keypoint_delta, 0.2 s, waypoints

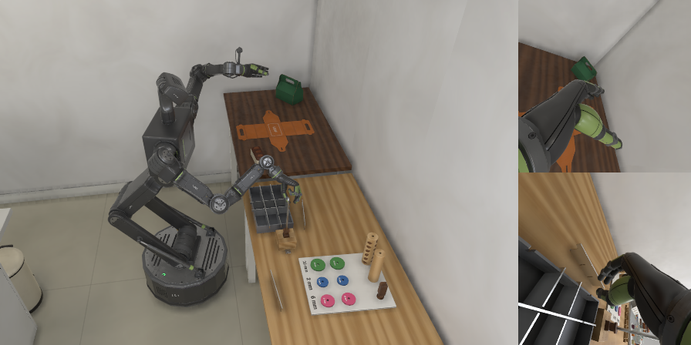R 164 1348 1478, 10 82 -57, 100 -7 7, 13, tips 15 33 124, 24 61 125, 6 61 125, -9 40 66, -21 39 60. L 46 990 2127, 97 25 -7, -1 -24 -97, 96, tips 15 12 123, 21 -106 124, 4 -106 125, -13 -107 122, -28 -104 102. Base. Camera 1441, 0 62 78, 100 -1 0

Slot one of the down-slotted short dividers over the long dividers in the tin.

R560501479487498500497498496t500500500i500500500m500501500r500499499l500500500 L499500499501501501501501501m500500500 B500500500
